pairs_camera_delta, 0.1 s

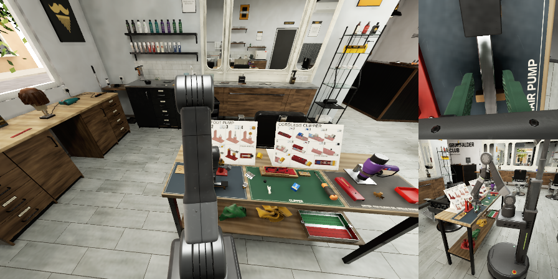R 15 254 816, 0 82 57, -9 57 -82, 34. Base. Camera 1551, 0 -82 -57

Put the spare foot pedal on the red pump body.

position x=+0 y=+0 z=+0 grip=-34 | base forward=+0 left=+0 turn_left=+0.0
